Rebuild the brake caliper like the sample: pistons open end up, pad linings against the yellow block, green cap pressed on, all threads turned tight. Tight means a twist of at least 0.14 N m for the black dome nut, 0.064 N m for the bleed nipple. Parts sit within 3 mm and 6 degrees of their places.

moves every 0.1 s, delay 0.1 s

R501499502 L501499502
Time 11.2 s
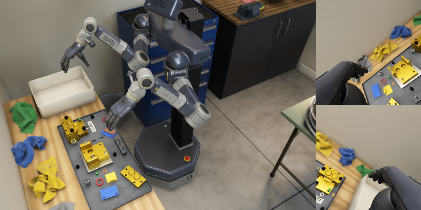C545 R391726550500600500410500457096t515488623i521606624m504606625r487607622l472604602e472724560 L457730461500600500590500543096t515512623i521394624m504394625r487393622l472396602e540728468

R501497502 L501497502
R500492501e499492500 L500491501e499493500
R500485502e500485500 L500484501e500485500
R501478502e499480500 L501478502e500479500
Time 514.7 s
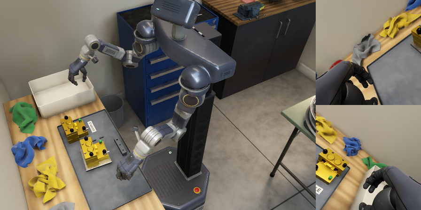C545 R388756558500600500412500452029t515525624i524569625m506568625r490540566l479539559e457755608 L463774422500600500588500548028t515475624i524432625m506432625r490460566l479461559e518772482

hold
hold
hold
hold
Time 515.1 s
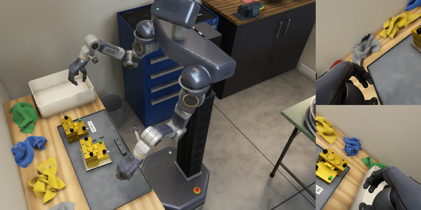C545 R388756558500600500412500452029t515525624i524569625m506568625r490540566l479539559e457755608 L463774422500600500588500548028t515475624i524432625m506432625r490460566l479461559e518772482

done
